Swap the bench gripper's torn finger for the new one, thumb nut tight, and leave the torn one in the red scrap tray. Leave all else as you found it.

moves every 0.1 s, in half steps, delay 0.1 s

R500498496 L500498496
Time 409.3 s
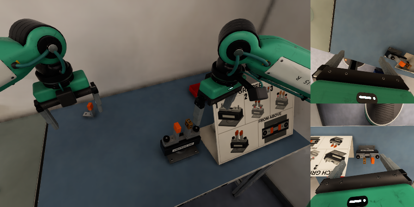C544 R542589327500600500414500448110e624566298 L446586323500600500586500551110e396544245

hold
Re500496502 L498500496e500500504
R498500498e500492502 Le498494504
Re502490502 Le496490506
Re504490502 Le496488506
Re504488502 L500500498e496486508
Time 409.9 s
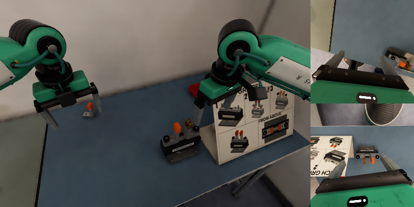C544 R542589327500600500414500448110e624564298 L446586323500600500586500551110e395542245

Re504484502 Le494484508
Re506482502 Le492480508
Re506482502 Le492478508
Re506480502 Le494478508
R500498496e506478500 Le494478508
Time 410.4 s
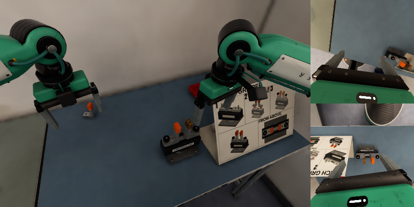C544 R542589327500600500414500448110e626559298 L446586323500600500586500551110e392536246

Re506478500 Le494478508
Re504478502 Le494478508
Re504478502 L498498496e494480508
Re504478500 Le496482508
Re502480500 Le498484508
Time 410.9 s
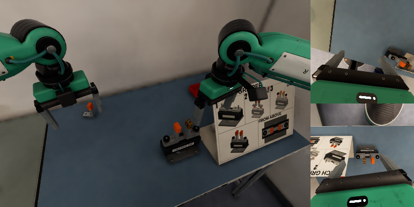C544 R542589327500600500414500448110e628553298 L446586323500600500586500551110e390529248

Re502482502 Le500486508
R500496496e500484502 Le500488506
Re500486500 L500496498
hold
hold
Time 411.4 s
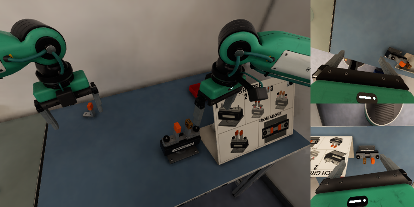C544 R542589327500600500414500448110e628550298 L446586323500600500586500551110e390526248

hold
L498496496
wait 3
R498498496 L498498496
R494498496 L494498494 B500499499
R490496495 L490498491500498500500 B501498498
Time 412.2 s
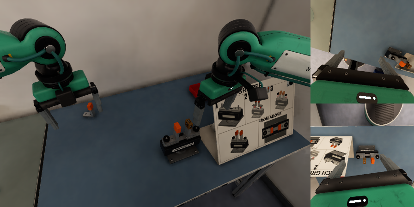C544 R542589327500600500414500448110e628550298 L445586323500600500586500551110e389526248

R488496493500498500500 L489498489 B501497496
R484498493 L485498487500498500500 B501496495
R482498493500498500500 L483498485 B501495495
R478498491502496500500 L479496481500498500500 B501494494
R474498491 L475498479500496500500 B501493492
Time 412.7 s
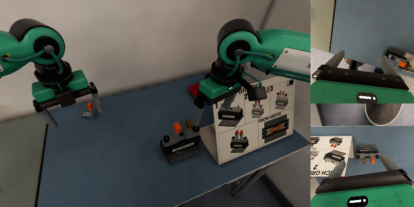C544 R541589327501600500415501448110e629545299 L445586323500600500586500551110e388526249

R470496491500496500500 L471498479500496500500 B502492491
R468498489 L469498477500496500500 B502492490
R464498489500496500500 L465498475500496500500 B502491489
R462496487500494500500e470458518 L464498471500496500500e470494474 B502490489
R460496486500494502500e468458518 L462498470500494500500 B503489488
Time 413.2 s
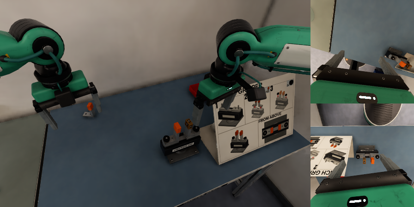C544 R541588327501600500415501448110e630535302 L445586323500600500586500551110e386525250

R458498486500496502500e464460520 L460498468500494500500 B503489487
R454500486500494500500e458462522 L456500466500494500500 B503488486
R452498485500494500500e454462523 L451498465500494500500 B503487485
R449496484500494500500e453462523 L451498464500494500500 B503486485
R449496484502494502500e449464524 L452496462500494500500 B503486484
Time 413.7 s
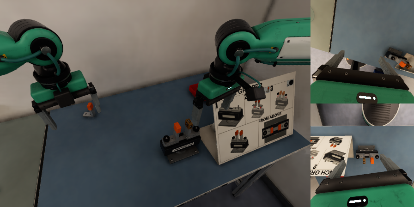C544 R541589327501600500415501448110e631525306 L445586323500600501586500552110e384525252

R447498483500492502500e447464525 L450498459500492500500 B503486483
R445498482500492500500 L445498460500492500500 B503485483
R440498483500492500500 L442498459500494500500 B503484483
R442498483500494502500 L444498459500494500500 B503484482
R442498482500494502500e440472523 L445498458498492500500 B504484482
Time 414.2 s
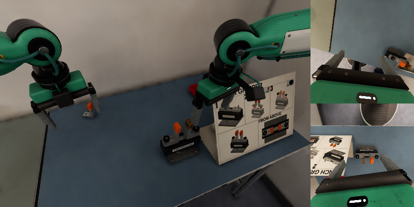C544 R541588327501600500415501448110e630516311 L445586322500600501586499552110e383526252

R441498481500492500500e436470522 L444498454498492500500 B504484482
R439498482500492500500e437474525 L441498455500492500500e464506444 B504484481
R438498481500492500500e437478526 L441498456500492500500e465508445 B503484481
R440498482500492502500e437480523 L442498457500492502500e467512445 B503483481
R440498480500492502500e437484522 L441500456500492502500e465516443 B504483481
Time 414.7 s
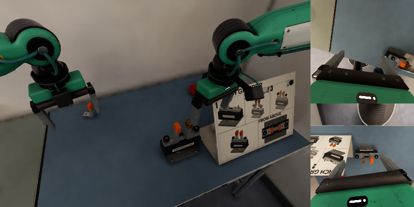C544 R540588327501600500415501448110e629508314 L444586322500600501585500552110e383529251

R441498481500492502500e437486522 L443498456500492500500e466518441 B504483481
R439500484500492500500e437488521 L442498457498492500500e470518443 B504483481
R441500483500492500500e437490520 L443498456498492500500e471520443 B504484481
R442498481500492502500e440490517 L444498456500494500500e472522443 B503484481
R442496482500492502500e442492517 L445498456500494500500e473522443 B503484482
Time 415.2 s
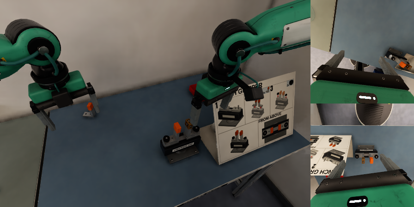C544 R540589327501600500415501447110e627504317 L444586322500600501585500552110e384534250

R445498482500492500500e442494516 L449496456500492500500e477522446 B504484483
R448500484500494500500e442496515 L449498461500492500500 B504485483
R447500485500494500500e446498514 L449500463498492501500 B503485483
R449498485501494502500e449498512 L451498463499494503500 B503485483
R452498482501492502500e451498512 L456498462501494502500 B503486484
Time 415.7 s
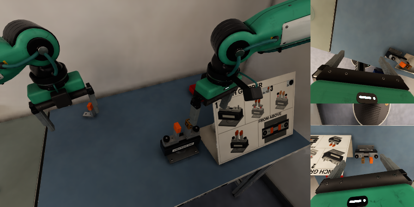C544 R540588327501600501415501448110e627502319 L443586322500600500585500552110e388541248

R456498483501492502500e453500512 L458498464500494500500 B503487485
R457498486500494500500e455502510 L458498466500494500500 B503487485
R457498488500496500500e456502508 L458498469500494500500 B503488486
R461500487498494501500e459502509 L463498469500494500500 B503489487
R463498487 L465496471 B502489488
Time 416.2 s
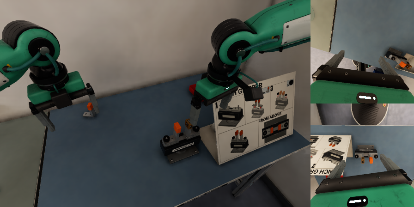C544 R540588327501600500415501447110e626502320 L443586322501600501585499553110e392549246

R467498488501496502500 L469498472499496503500 B502490489
R471498488501496502500 L472498475499496503500 B502491489
R472498490500496500500 L473498477500496500500 B502492490
R474500492500496500500 L476498480500496500500 B502492491
R477500493 L478498481500496500500 B502493493
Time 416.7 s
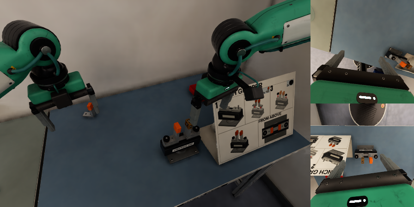C544 R540589327501600500415501447110e627502320 L444586322500600501585500552110e396555246

R483498492501498502500 L484498485 B501494494
R485498491500496500500 L487496486500498500500 B501495494
R489498494e482498500 L490496487 B501496495
R491498495 L491498491 B501497497
L495498494 B500498498
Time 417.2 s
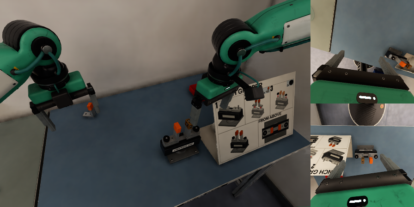C544 R540588327501600500415501447110e627502319 L444586322500600500585500552110e398559245

R498498496 L497498495500498500500
hold
hold
hold
hold
E507501
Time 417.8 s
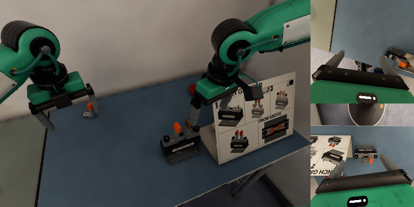C544 R540588327501600500415501447110e627502319 L444586321500600500585500553110e398559245

E528502
E559504
E593506
E620509
E638510
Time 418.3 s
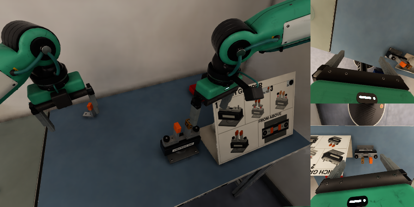C544 R540588327501600500415501447110e627502319 L444586321500600500585500553110e398559245

E643511
E635510
E615508
E585506
E550503
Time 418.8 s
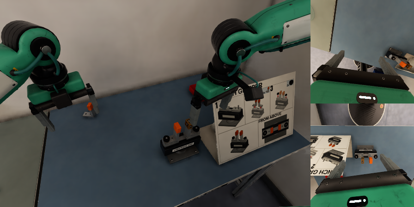C544 R540588327501600500415501447110e627502319 L444586321500600500585500553110e398559245

hold
hold
hold
hold
hold
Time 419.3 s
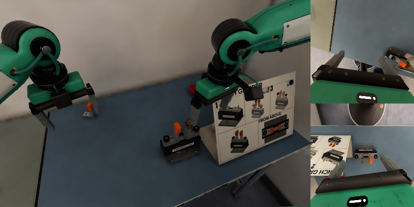C544 R540588327501600500415501447110e627502319 L444586321500600500585500553110e398559245

hold
R500498497
R495498496 B500499498
R489498494500498500500 B501496496
R482498491500496500500 B502494493
R475500490500496500500 B502492491
R467500490500496500500 B502491488
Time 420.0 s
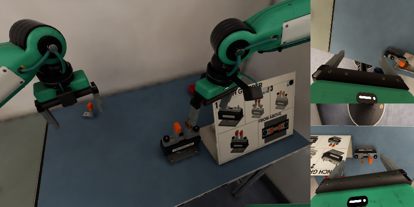C544 R539588327501600500415501447110e627503319 L448586324500600500586500551110e401559249

R459498484502494501500 B503489486
R454498481502494501500e453504500 B503487485
R451498482499492502500e448504500 B503486484
R449498482499492502500 B503485482
R448498484500494500500 B504485481
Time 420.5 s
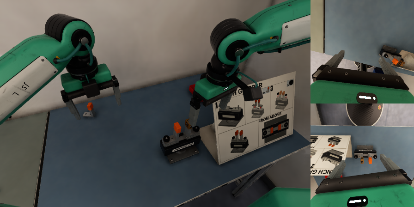C544 R539588327501600500415501447110e627504318 L461586333500600500589500546110e410559260

R449498483502494501500 B504485482
R447498483502492501500 B504485482
R449498483500492500500e449510499 B503486483
R456498483500494500500e453508497 B503487484
R459498483502494501500e460510497 B503489486
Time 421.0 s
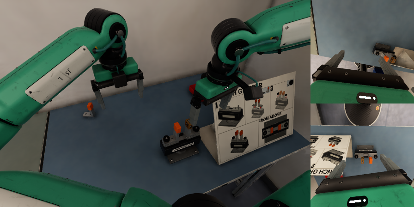C544 R540588327501600500415501447110e627506315 L477586341500600500592500540110e421559272

R464498486e466510499 B502490488
R473500492499496502500e472508501 B502492490
R480500491e479508500 B502494492
R489498494500498500500 B501496495
R496498495
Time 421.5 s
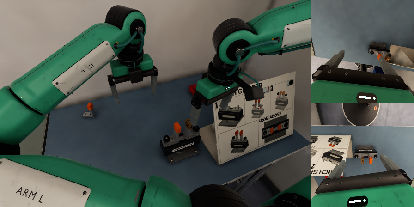C544 R540589327501600500415501447110e628507314 L485586345500600500593500536110e427559278

hold
hold
hold
hold
R503508511501538503460
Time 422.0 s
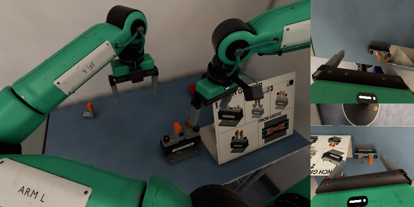C544 R540588327501600500415501447110e628507314 L485586345500600500593500536110e427559278

R503518524503574504460e484488487
R502520530504586502460e476484481
R502518530503588499460e480498492
R503520529503588499474e483510502
R505522530503588499500e489520512
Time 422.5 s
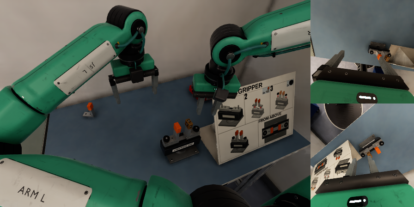C544 R540594335501600502402500522030e624505311 L485586345500600500593500536110e427559278

R507522531503588499500e493530521
R506524528503588499500e494538524
R505528525503588499500e487534520
R505530525502588496500e487538520
R505536525502588496500e488548528
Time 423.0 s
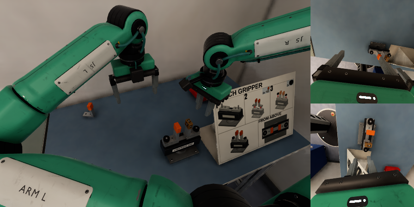C544 R541602344505600503451500587030e622514317 L485586345500600500593500536110e427559278

R504544522501588498500e493556530
R506548519499580497500e492556528
R504548513499568497500e495558527
R503528504501540498500e497540519
R501508498
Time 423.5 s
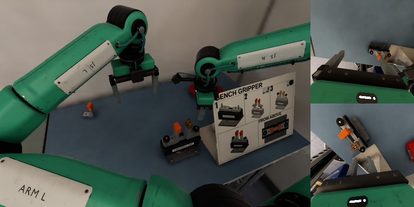C544 R542613349508600498515501599030e622527324 L485586345500600500593500536110e427559278

R502498496
hold
hold
hold
R504498497
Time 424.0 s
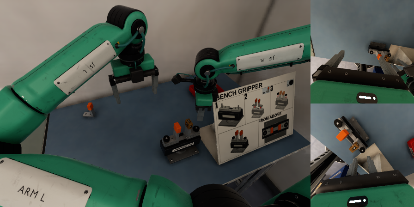C544 R542613349508600499515500599030e622527324 L485586345500600500593500536110e427559278

R505496496
hold
hold
hold
R500530500502506501500e494526508
R498562499503516499500e494558520
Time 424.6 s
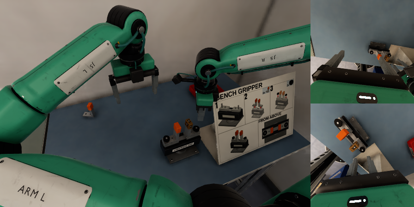C544 R542614348508600499516500599030e622528324 L485586345500600500593500536110e427559278

R499576497501530498500e500580527
R501574498500540500500e504584527
R504560497500542500500e503570520
R504540497502538501500e499544511
R502520496502522501500e496518503
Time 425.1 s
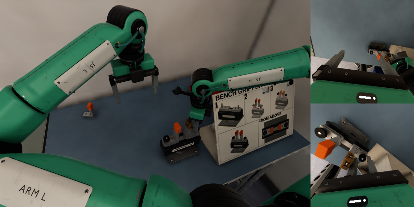C544 R542633349508600497546499589030e623546330 L485586345500600500593500536110e427559278

R502506496500508500470
hold
hold
hold
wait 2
R500498496500454500500
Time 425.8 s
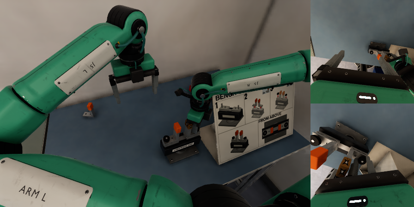C544 R542634349507600497552499586024e623546330 L485586345500600500593500536110e427559278

R500498496500410500500
R500498496500396500500
R500498496500394500500
R500498496500394500500
R501498494500394500500
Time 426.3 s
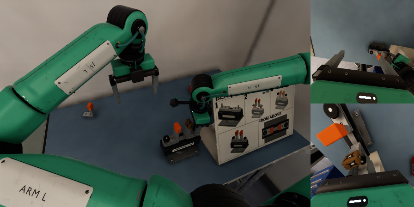C544 R542634349508600503472500596024e624549331 L485586345500600500593500536110e427559278

R501498494500394500500e512508504
R501498494500400500510
R501498494500438500506
R502498496500478500500
R503498499
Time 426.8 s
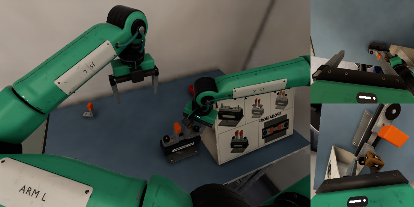C544 R542634348505600507413500549030e627551332 L485586345500600500593500536110e427559278

R503500499500508500500
R503498499500544500500
R501498498500584500500
R501498498500602500500
R502498496500604500500e485492494
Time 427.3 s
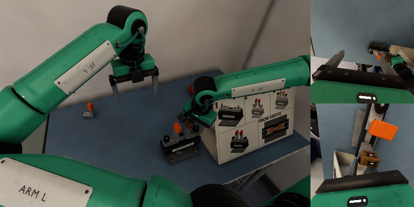C544 R542634348507600505441500581030e625550331 L485586345500600500593500536110e427559278

R501498498502604501500
R501498498502604501500
R503498499500606500500
R503498499499598502500
R501498498502560501500
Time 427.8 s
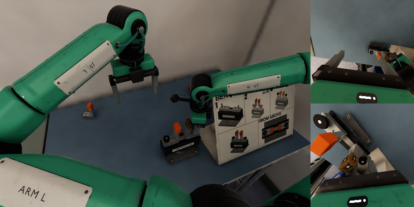C544 R542635349508600498536499593030e623548330 L485586345500600500593500536110e427559278

R501498498502520501500
R502498496
R502498496500500500470
hold
hold
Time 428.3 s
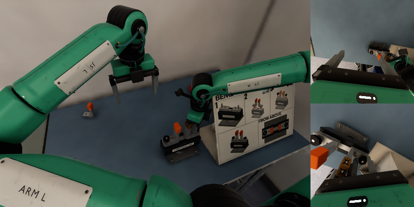C544 R542635349507600497552499586025e623547330 L485586345500600500593500536110e427559278

hold
R500498496500492500500
R500498496500456500500e494504499
R500498496500416500500
R500498496500398500500
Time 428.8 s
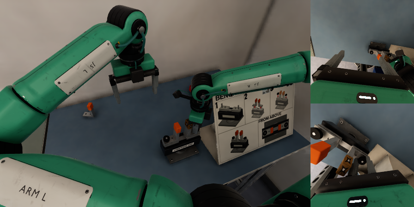C544 R542634349508600499522499598025e623548330 L485586345500600500593500536110e427559278

R500498496500394500500
R501498494500392500500
R501498494501392498500
R501498494501394498500
R501498494500402500510
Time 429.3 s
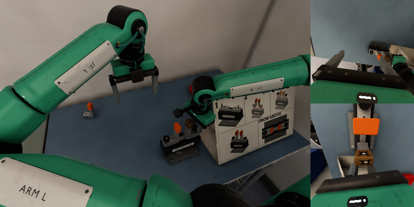C544 R542634349506600506430500571025e626551332 L485586345500600500593500536110e427559278

R501498494500438500505
R502498496500478500500e498498499
hold
R503496499500506500500
R503498499500544500500
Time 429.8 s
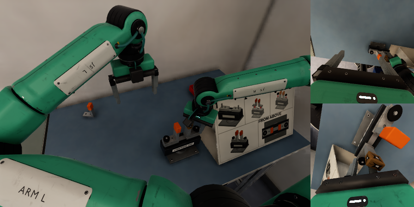C544 R542634348505600507414500551030e627550332 L485586345500600500593500536110e427559278

R501498498500584500500
R501498498500602500500
R502498496500604500500
R501498498499604502500
R501498498501604503500
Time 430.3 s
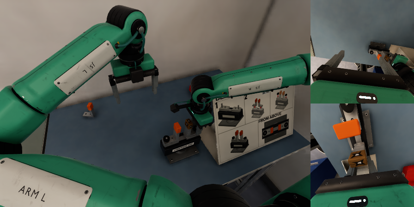C544 R542634348508600501487500599030e624549331 L485586345500600500593500536110e427559278

R503498499502606501500e491488495
R503498499500598500500
R501496498500560500500
hold
R503498499500502500500
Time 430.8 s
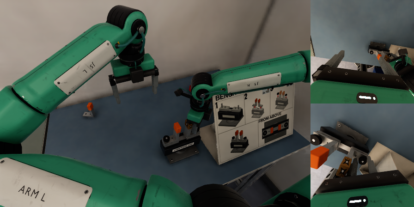C544 R542634349507600497551499586030e623547330 L485586345500600500593500536110e427559278

R504498497500500500470
R502498496
hold
hold
R502498496500492500500
R500498496500456500500
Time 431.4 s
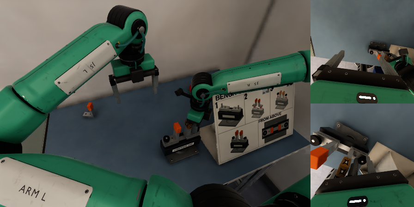C544 R542634349507600497551499586025e623547330 L485586345500600500593500536110e427559278

R500498496500416500500
R500498496500398500500
R501498494500394500500
R501498494500394500500
R501498494500394500500e505508503
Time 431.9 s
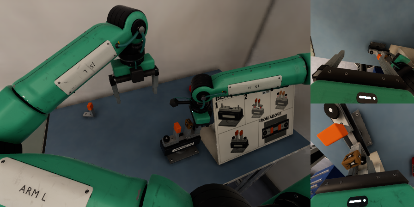C544 R542634349508600503472500596025e625550331 L485586345500600500593500536110e427559278

R503498495500394500500
R503498495500400500500
R503498495500438500500
R501498494500478500500
hold
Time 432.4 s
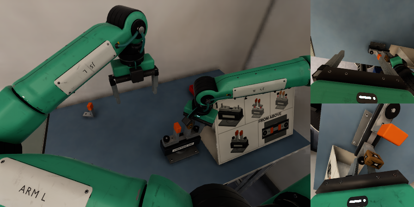C544 R542634349505600507413501550025e627551332 L485586345500600500593500536110e427559278

hold
R501498494500500500510
R501498494502500501505
R502498496
R503498499500500500500
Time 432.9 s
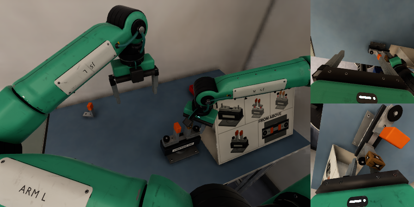C544 R542634348504600508413500549030e627551332 L485586345500600500593500536110e427559278

R503498499500508500500
R503498499500544500500
R503498499500584500500
R500498500500602500500
R499498497499604502500e482494495
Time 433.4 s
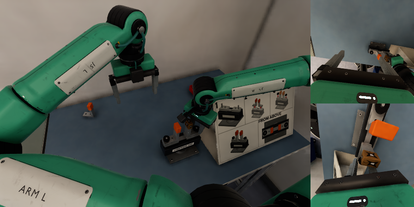C544 R542634348507600505441500581030e625550331 L485586345500600500593500536110e427559278

R501498498502604501500
R503498499502606501500
R503498499500604500500
R503498499500598500500
R501498498500560500500
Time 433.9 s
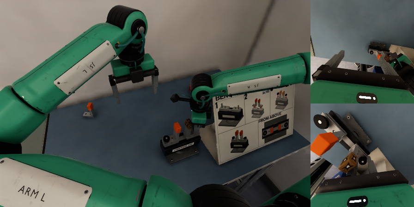C544 R542634349508600498535499594030e623548330 L485586345500600500593500536110e427559278

R501496498502520501500
R502498496
R502498496500500500470
hold
hold
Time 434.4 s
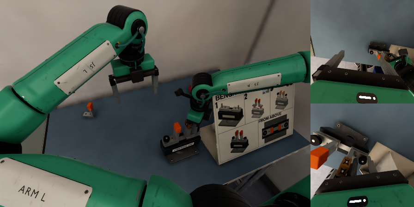C544 R542634349507600497552499586025e623548330 L485586345500600500593500536110e427559278

hold
R502498496500492500500
R502498496500456500500
R500498496500416500500e497510501
R500498496500398500500
